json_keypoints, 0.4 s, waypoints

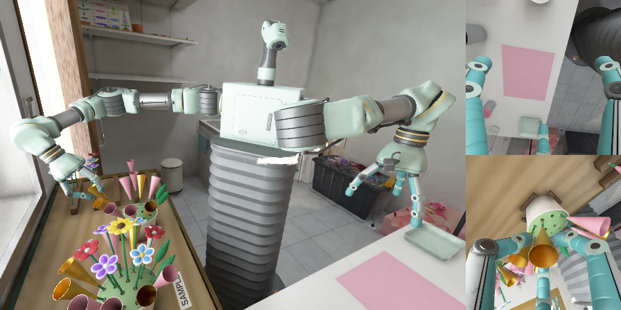R 418 -434 188, -37 46 -81, -80 29 53, 33, tips 0 -25 146, 21 12 146, -21 12 146. L 254 400 325, 0 0 -100, 0 -100 0, 142, tips 0 82 147, 71 -41 147, -71 -41 147. Base. Camera 837 201 591, -87 -33 -36, -38 92 8
{"right": {"points": [462.0, -488.8, 285.0, 439.1, -441.4, 174.0, 397.0, -425.9, 201.9], "thumb": [0.0, -25.3, 145.7], "index": [20.9, 12.0, 145.8], "middle": [-20.6, 12.1, 145.7]}, "left": {"points": [254.3, 399.9, 445.4, 254.1, 318.9, 325.4, 254.1, 481.0, 325.4], "thumb": [0.0, 82.0, 146.6], "index": [71.1, -41.0, 146.5], "middle": [-71.1, -41.0, 146.5]}, "base": [0.0, 0.0, 0.000]}

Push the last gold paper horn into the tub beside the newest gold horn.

{"right": {"points": [471.2, -503.1, 311.6, 456.3, -457.6, 196.8, 403.8, -437.6, 230.1], "thumb": [0.0, -30.7, 146.8], "index": [25.9, 15.3, 146.3], "middle": [-26.5, 15.7, 146.7]}, "left": {"points": [254.2, 399.9, 445.4, 254.1, 318.8, 325.4, 254.1, 480.9, 325.4]}, "base": [0.1, 0.0, 0.000]}
